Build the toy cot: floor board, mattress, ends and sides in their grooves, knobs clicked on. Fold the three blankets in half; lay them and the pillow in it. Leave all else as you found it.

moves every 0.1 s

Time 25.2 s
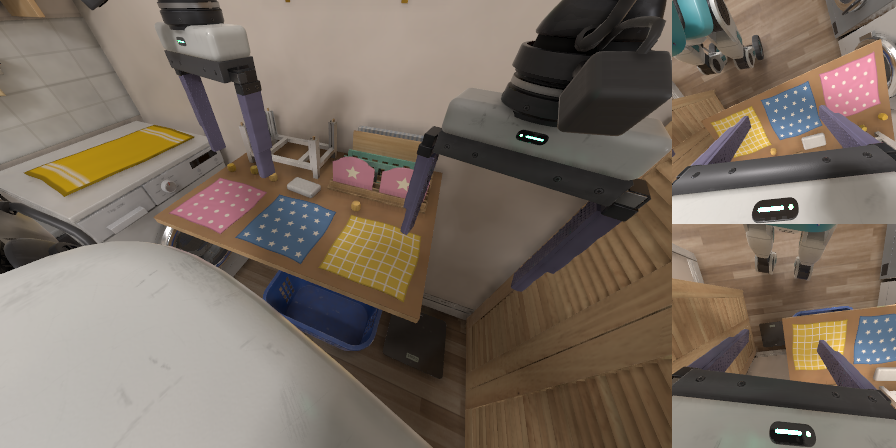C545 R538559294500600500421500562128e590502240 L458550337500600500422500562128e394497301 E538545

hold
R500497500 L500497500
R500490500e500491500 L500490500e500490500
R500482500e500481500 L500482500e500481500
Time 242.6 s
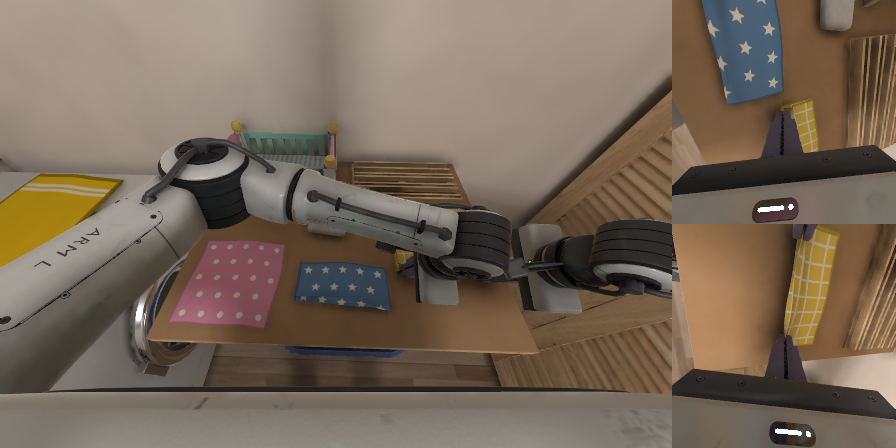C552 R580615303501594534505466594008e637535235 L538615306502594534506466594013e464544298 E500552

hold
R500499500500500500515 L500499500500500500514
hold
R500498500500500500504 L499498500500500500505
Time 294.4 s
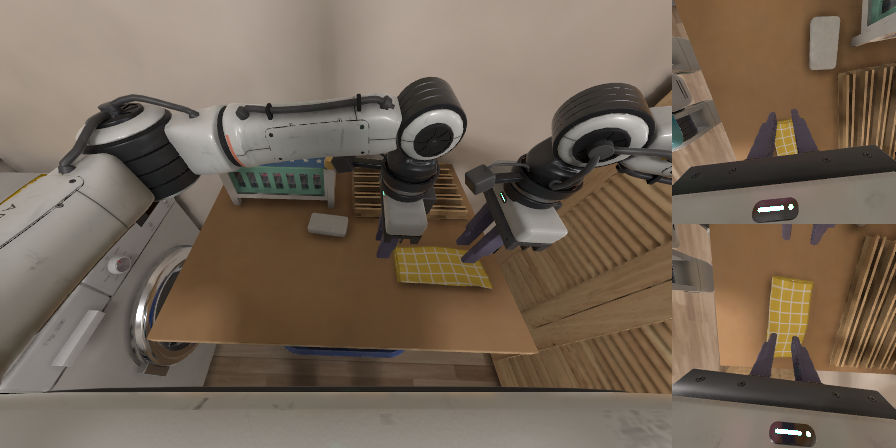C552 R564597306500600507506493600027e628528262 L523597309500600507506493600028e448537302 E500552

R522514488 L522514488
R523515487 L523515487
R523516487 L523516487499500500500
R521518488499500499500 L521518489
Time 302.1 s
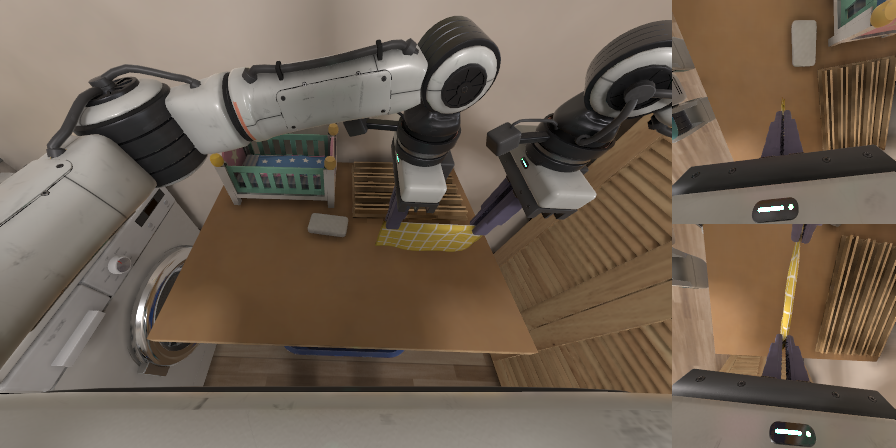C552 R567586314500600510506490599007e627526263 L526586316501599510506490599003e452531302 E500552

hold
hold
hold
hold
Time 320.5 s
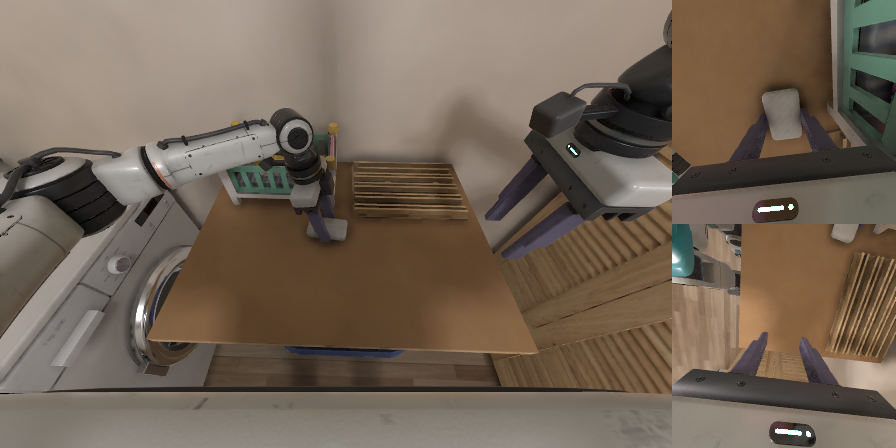C552 R565574301500600505502495600060e628523260 L494617336521598497515500599060e416550298 E500552

L500500500500500500490
L500500500500500500490
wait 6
L500496500
L500492499
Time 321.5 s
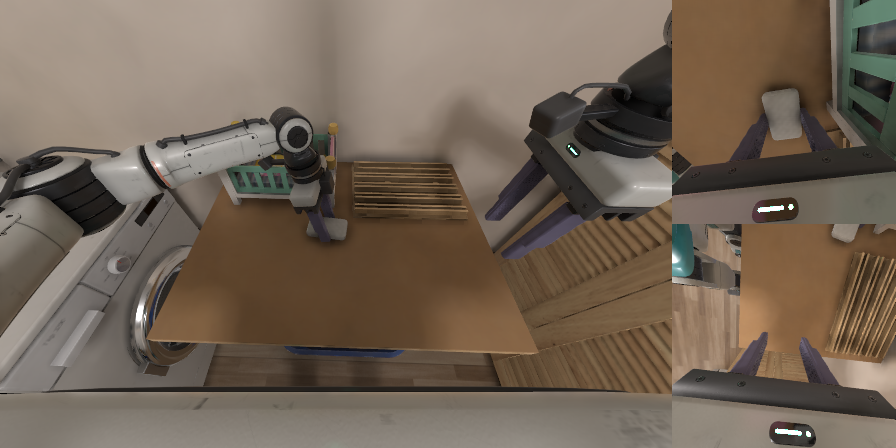C552 R565574301500600505502495600060e628523260 L494616336521598497515500599059e416550298 E500552

L499487499
L499483499
L498478498
L498475498
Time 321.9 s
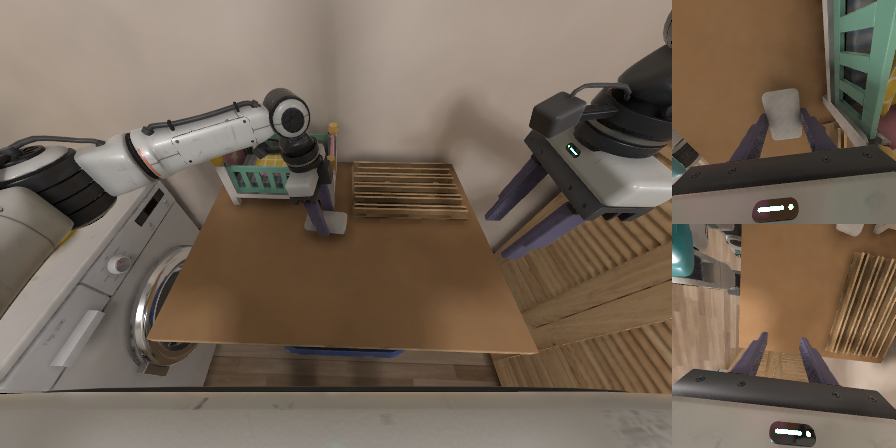C552 R565574301500600505502495600060e628523260 L493608335521598497515500599059e415546298 E500552

L497474499500498500500e497486501
L496475500499496500500e497484501
L493475501499492500500
L490475502500489500500
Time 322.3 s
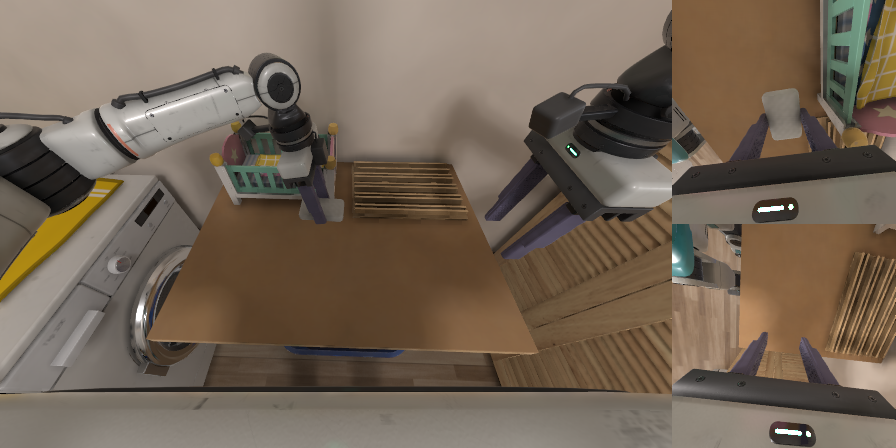C552 R565574301500600505502495600060e628523260 L491598335521598498508501600059e413540298 E500552

L486474502500487500500
L484475502500487500500
L483477503500488500500
L482479503499488500500
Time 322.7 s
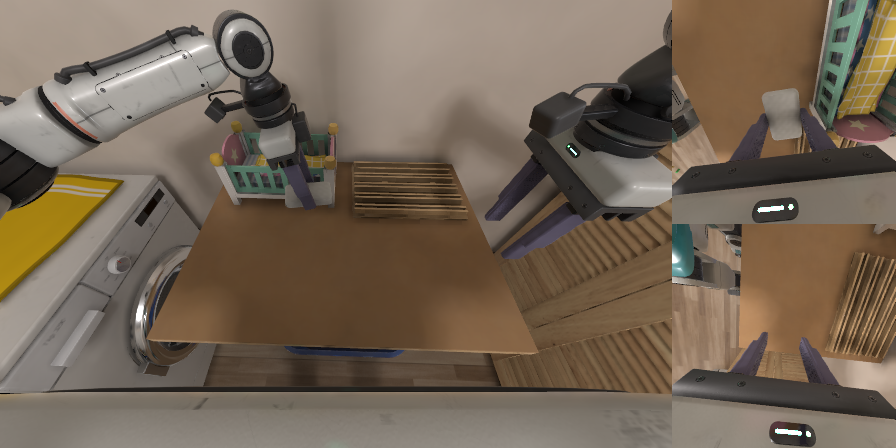C552 R565574301500600505502495600060e628523260 L484586337521598503487500599059e407536296 E500552

L482482503499487500500
L483485503500487500500
L484488504500487500500
L484491505500486501500
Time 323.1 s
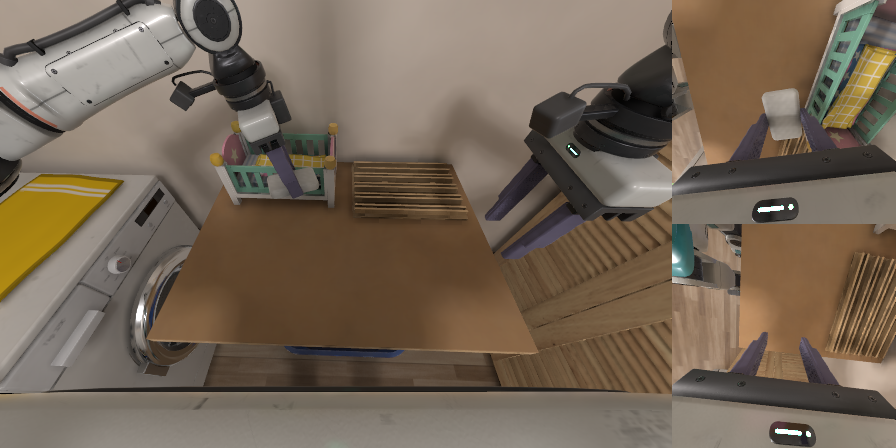C552 R565574301500600505502495600060e628523260 L476579338520598507467500594059e402533294 E500552

L485493507500486501500
L485493508500486500500
L484493509500486500500
L484493511500486500500e494493496
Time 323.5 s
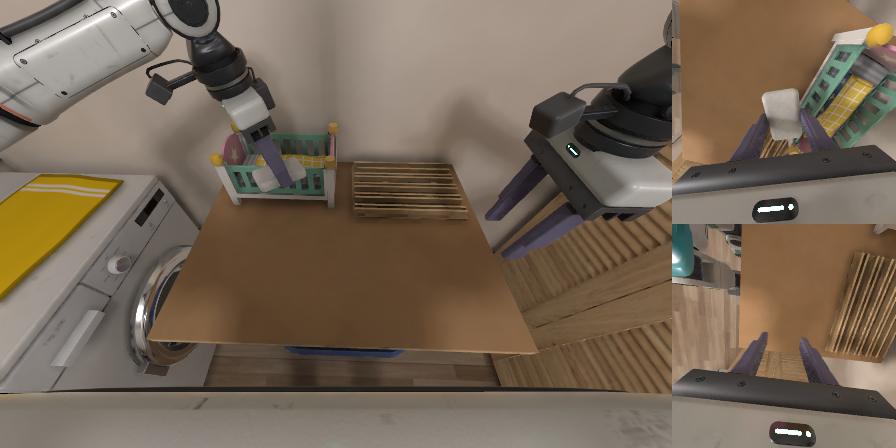C552 R565574301500600505502495600060e628523260 L469576342518598511447500585059e399531292 E500552

L485494512500486500500e496492497
Re499498500 L485495512500486500500
L485496513500486500500
L485496514500486500500
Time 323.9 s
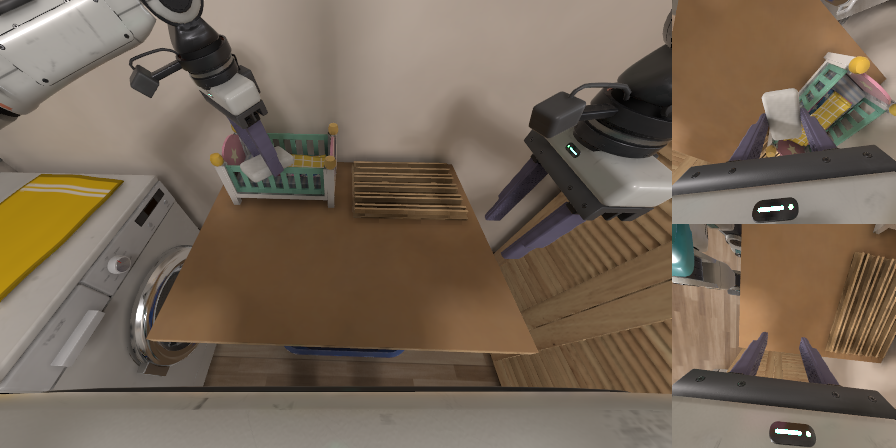C552 R565574301500600505502495600060e628523260 L463574347516598514432501573059e397528291 E500552

L486497515500486500500
L486497515500486500500
L487498515501486501500
L487499515501485501500
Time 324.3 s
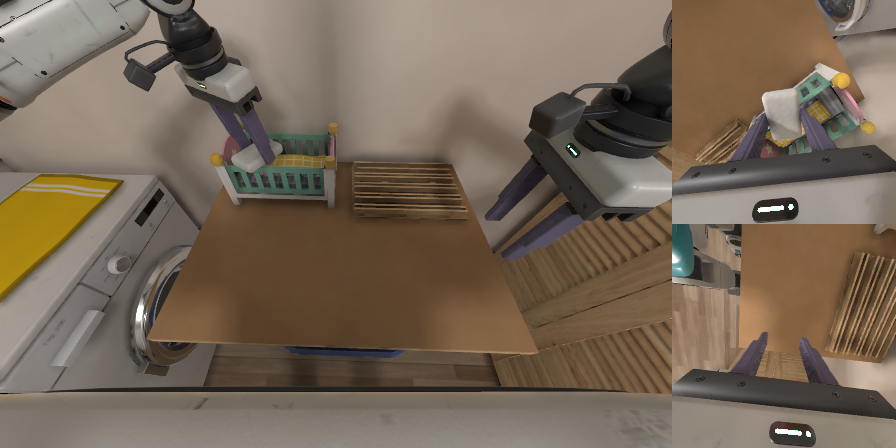C552 R565574301500600505502495600060e628523260 L457573354512598518416500555059e398527291 E500552

L487500517500485500500
L487500519500486500500
L488501522500486500500
L489502525501486500500
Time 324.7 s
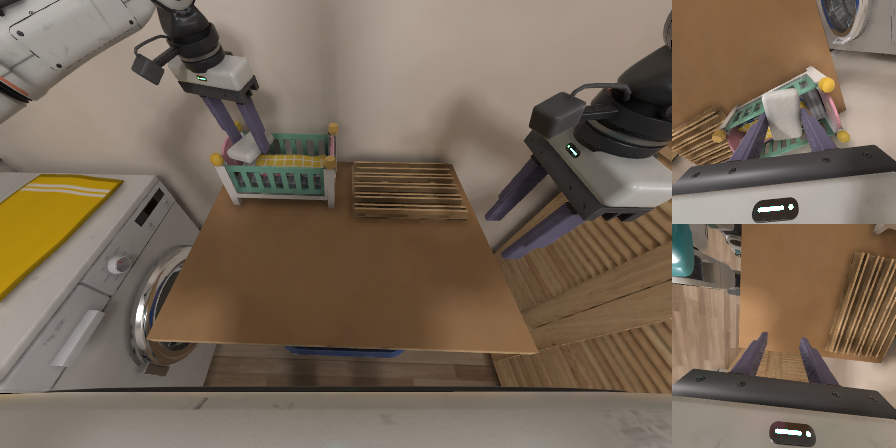C552 R565574301500600505502495600060e628523260 L452573361508598519407501537059e401527292 E500552

L488503527501486500500
L489504526501486500500
L490505523501486500500
L491506520501486501500
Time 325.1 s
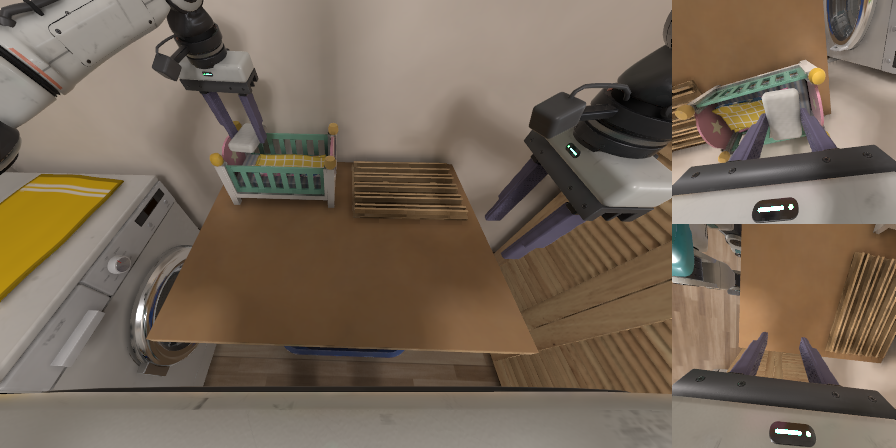C552 R565574301500600505502495600060e628523260 L446575374503598521401501514059e407527296 E500552

L492507515500488501500
L494510509500492500500
L495516506501496500500
L496521504e497508500
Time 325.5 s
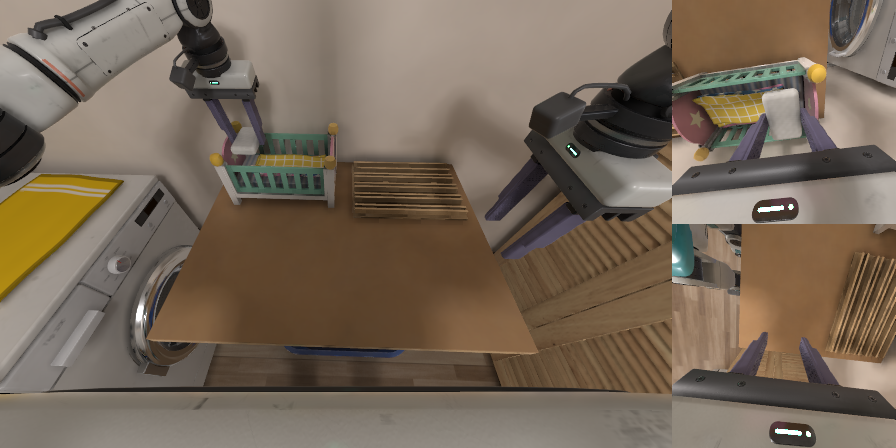C552 R565574301500600505502495600060e628523260 L444581378501598521400500503059e410529297 E500552

L498523503e497508499
L499522502e498510500
L499518501e499508501
L499512500
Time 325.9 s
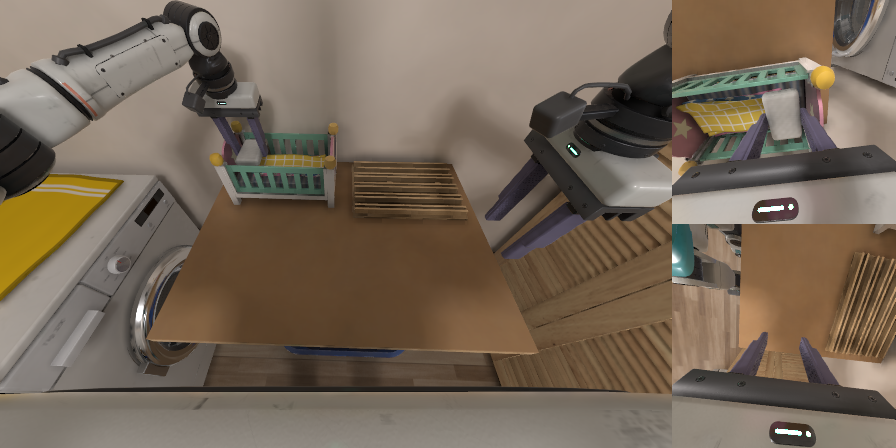C552 R565574301500600505502495600060e628523260 L443589378501598521400500504059e409532297 E500552

L500505500
hold
hold
L499501500499499500500
hold
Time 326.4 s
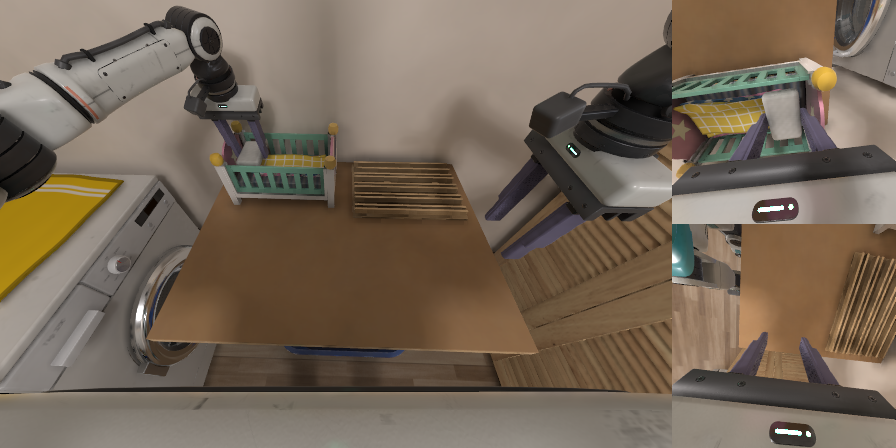C552 R565574301500600505502495600060e628523260 L443591378501598521400500503059e409533297 E500552

L500502500500500500500
L501503500
L500505500
L499506500
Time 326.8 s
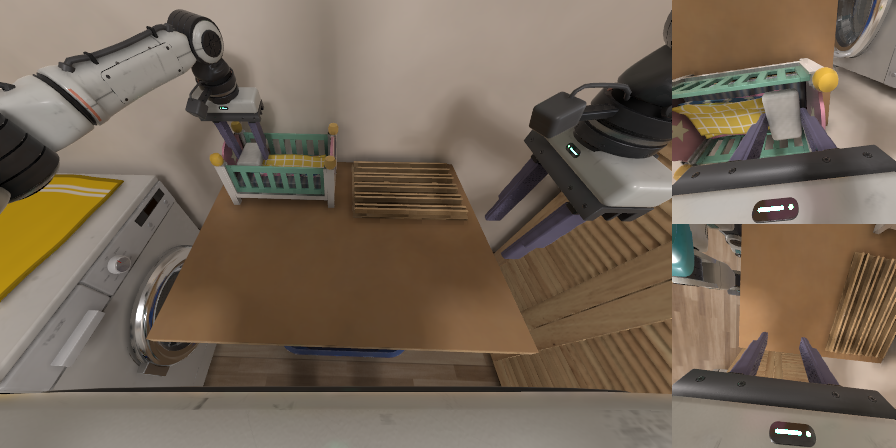C552 R565574301500600505502495600060e628523260 L443592378501598521400500503059e409534297 E500552

L499506500
L499505500
L500505501
L500505501
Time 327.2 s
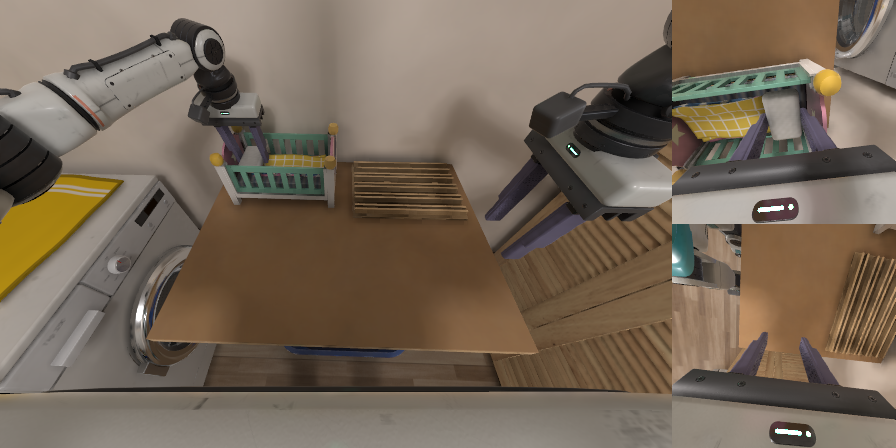C552 R565574301500600505502495600060e628523260 L443594378501598521400500503059e409535297 E500552

L500504500
L500502500
L500502500
hold
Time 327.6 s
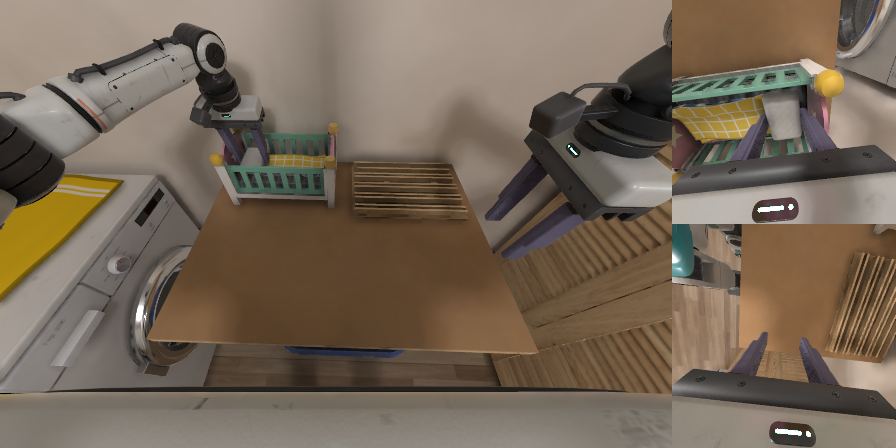C552 R565574301500600505502495600060e628523260 L443596378501598521400500503059e409535297 E500552

hold
hold
L500501500
L500502500500500500510
L499502500500500500507
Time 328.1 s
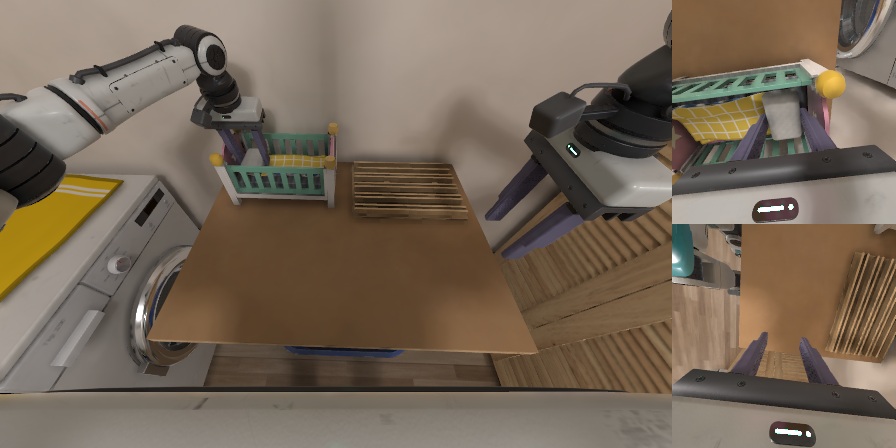C552 R565574301500600505502495600060e628523260 L443596378501598521400500503059e409536297 E500552

hold
hold
L501500500
L502500500
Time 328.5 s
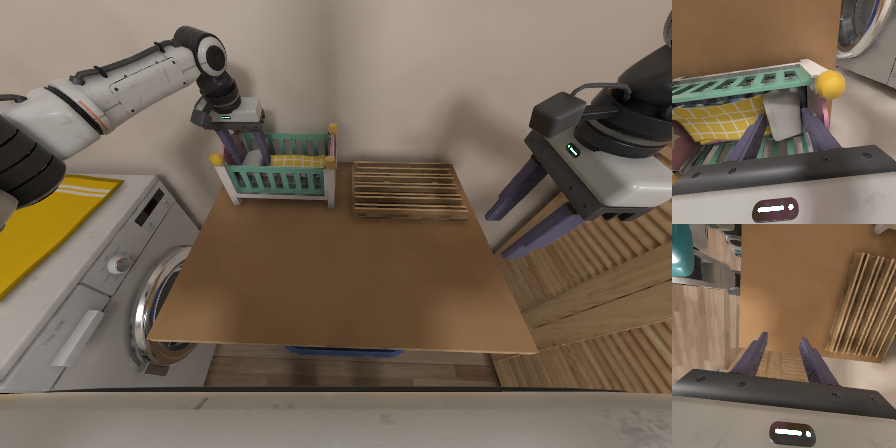C552 R565574301500600505502495600060e628523260 L443597378501598521400500503066e409536297 E500552

L502500500500500500504
L501500500
L501500500
hold
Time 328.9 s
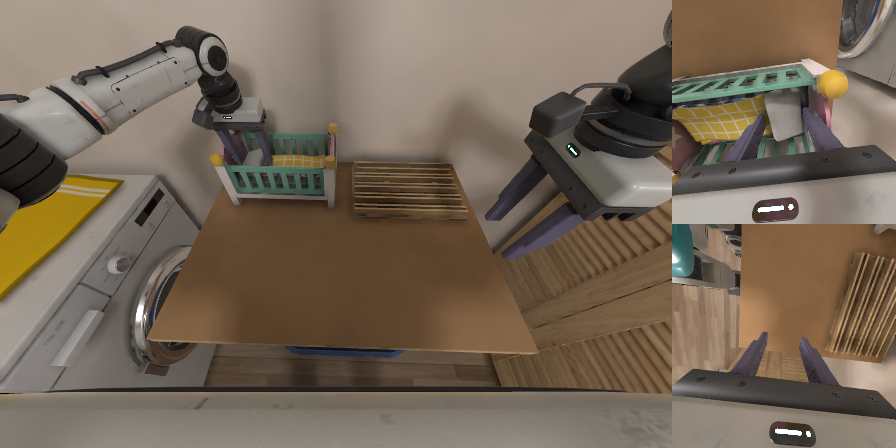C552 R565574301500600505502495600060e628523260 L443597378501598521400500503070e409536297 E500552

hold
L500498500
L500495499
L500491498
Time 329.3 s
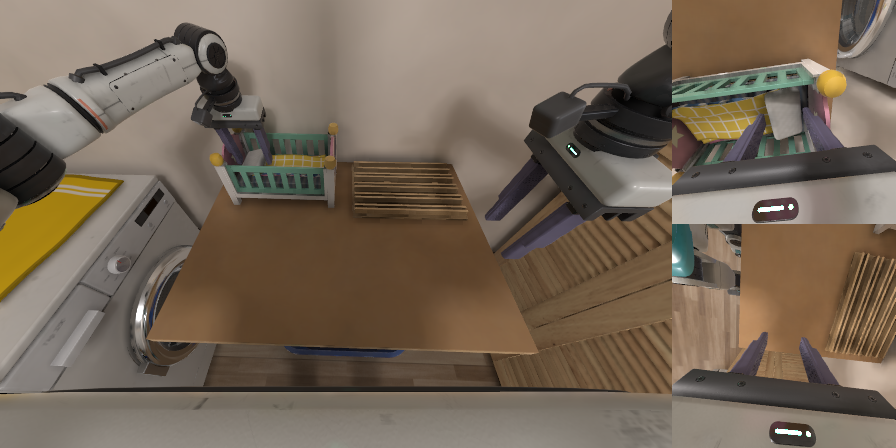C552 R565574301500600505502495600060e628523260 L443595378501598521400500503070e409535297 E500552

L500487498
L500484497
L500482496
L500482496
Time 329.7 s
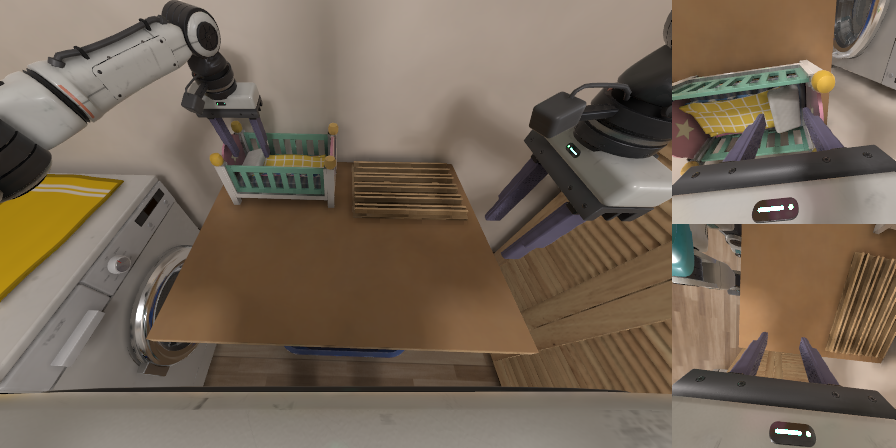C552 R565574301500600505502495600060e628523260 L443589377501598521400500503070e408533297 E500552

L500482495
L500482495
L500483494
L501483493e496489497
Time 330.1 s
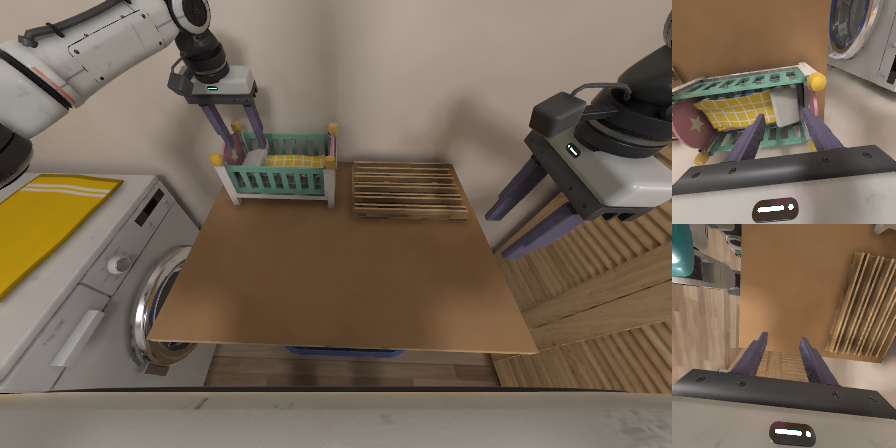C552 R565574301500600505502495600060e628523260 L443580374501598521400500503070e407529296 E500552

L501483493
L500485494
L501488495
L501491496
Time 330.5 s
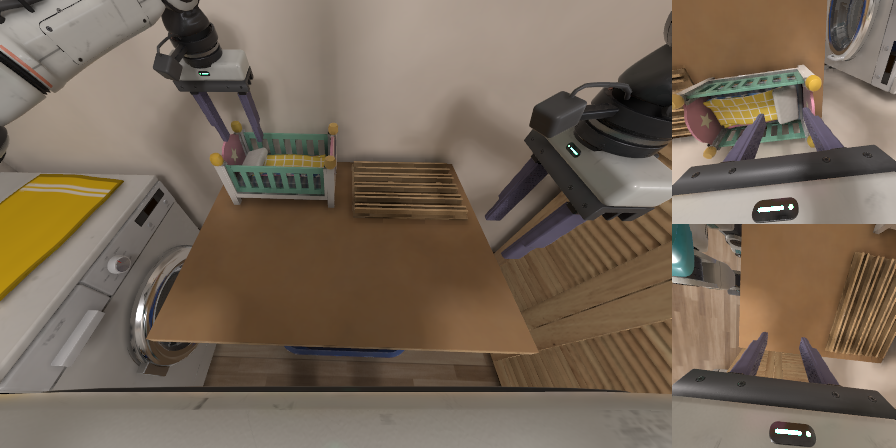C552 R565574301500600505502495600060e628523260 L444574372501598521400500503070e406526295 E500552

L501494497
L500497498
hold
hold
hold
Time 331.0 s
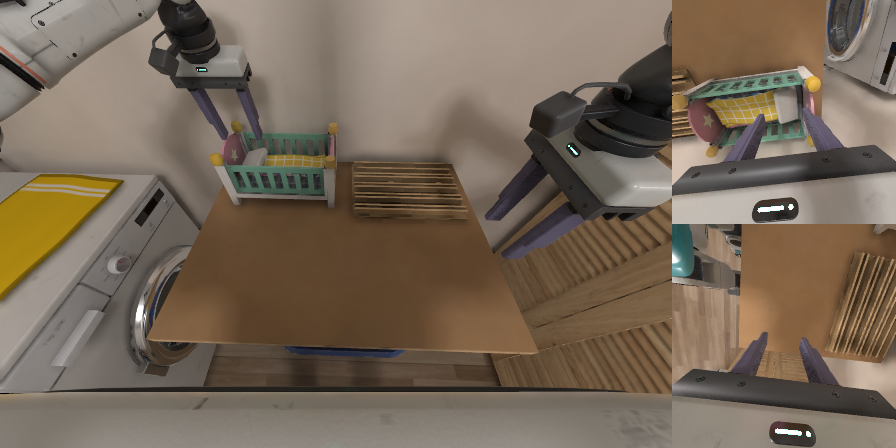C552 R565574301500600505502495600060e628523260 L444573371501598521400500503070e405525295 E500552

L500499496
R500500500500500500508 L501498491500500500505
L501496485
R500500500500500500515 L500495479500500500511
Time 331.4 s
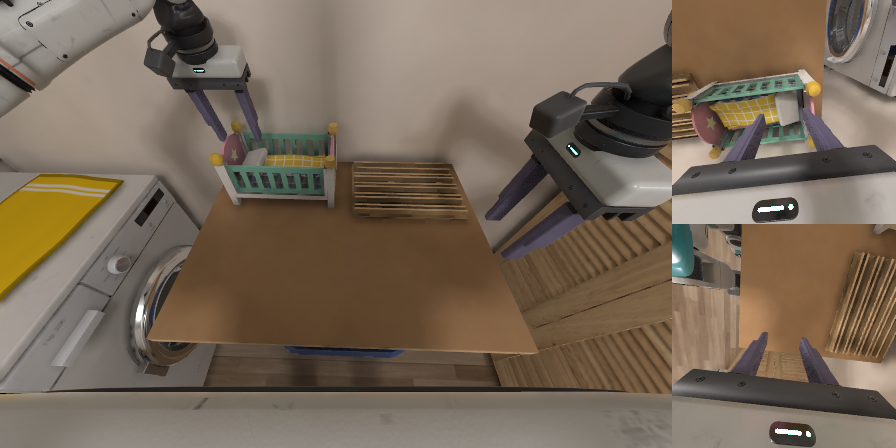C552 R565574301500600505502495600060e628523260 L444572367501598521400500503073e402525293 E500552

L501494474
R500500500500500500522 L501494470499500500505
L501495467
R500500500500500500508 L502497467499501500508e482498487
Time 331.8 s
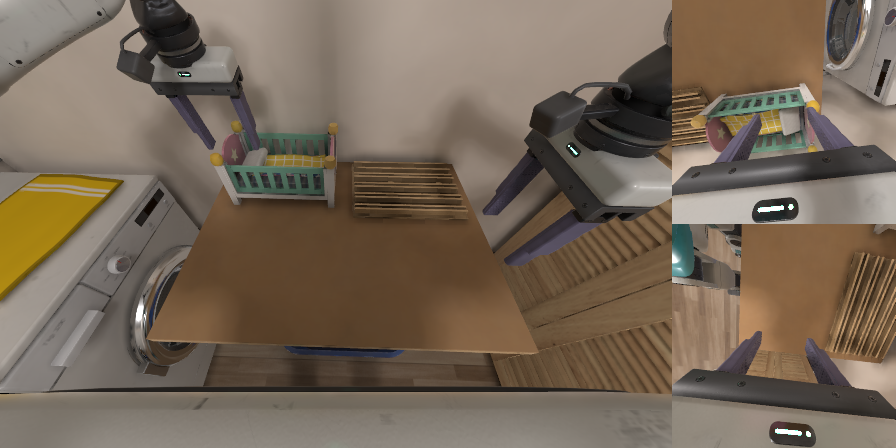C552 R565574301500600505502495600082e628523260 L444569355500598521400500503086e394525288 E500552

L501499467498503500500
R500500500500500500507 L501500466496504500508
L501501466496504500500
R500500500500500500507 L501501466496504500508
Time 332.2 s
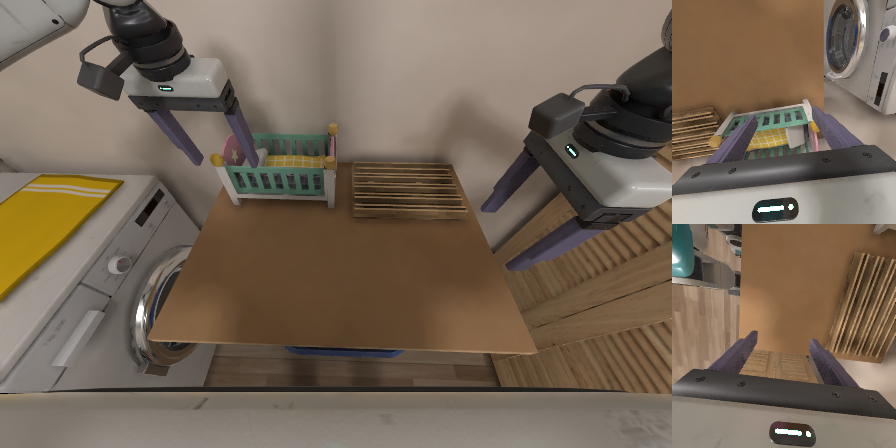C552 R565575301500600505502495600097e628523260 L445569340501598519400500508102e388526283 E500552

L501501466496505500500
R500500500500500500508 L501501467496505500508
L501501466495504501500
R500500500500500500507 L501500467496504501506e492496491
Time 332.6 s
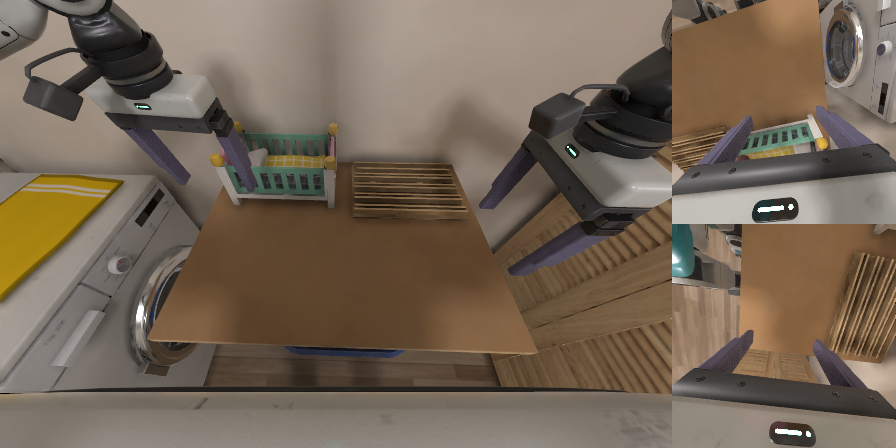C552 R565575301499600505502495600112e628523260 L445570325502599513401500514118e383527279 E500552

L501500471497504500500
R500499500500500499507 L500500475497503500500
L500500482497503500500
L500500488
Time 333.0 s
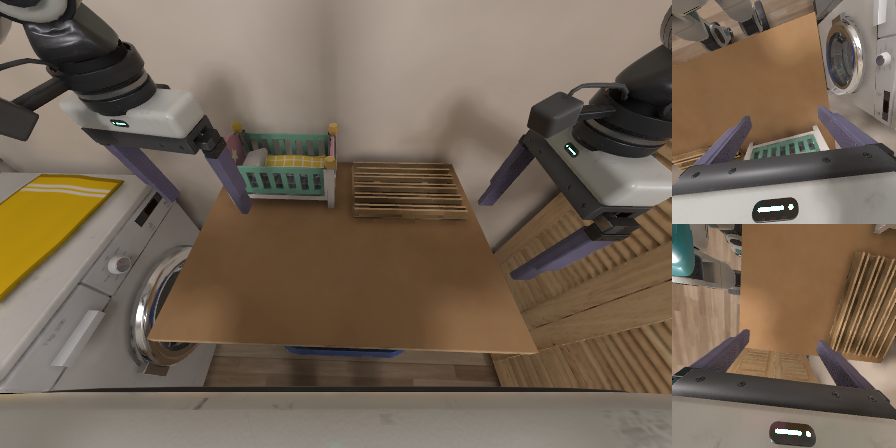C552 R565574301500600505502495600126e628523260 L446569314502599510402500520124e380526276 E500552

L500500494
hold
hold
hold
